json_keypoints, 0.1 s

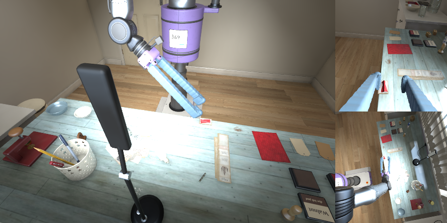R 707 192 111, 7 73 -68, 100 -9 1, 62. Camera 1241 191 556, -71 -18 -68, -23 97 -1
{"arm": {"points": [698.7, 104.4, 192.0, 666.1, 195.7, 110.2, 748.1, 188.6, 110.9]}}

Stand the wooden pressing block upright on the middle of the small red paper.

{"arm": {"points": [710.5, 54.7, 200.1, 687.9, 150.1, 119.4, 768.6, 133.5, 119.4]}}
